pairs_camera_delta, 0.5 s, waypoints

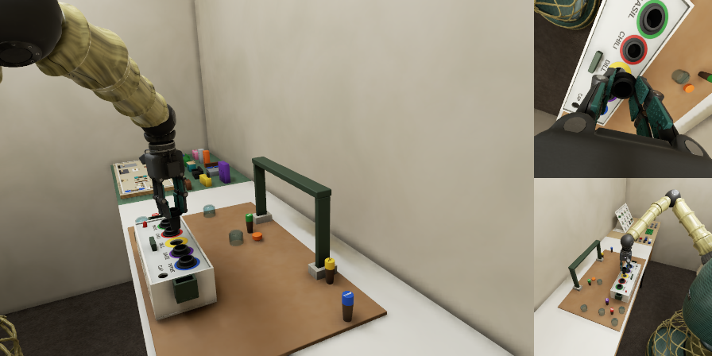R -247 75 933, 7 95 31, 76 -25 60, 34. Base. Camera 538, -5 -95 -30

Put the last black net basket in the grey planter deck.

position x=+1 y=+18 z=-5 rotation rx=-0.7 ry=+0.2 rz=+0.4 grip=-1 | base forward=+0 left=+0 turn_left=+0.0
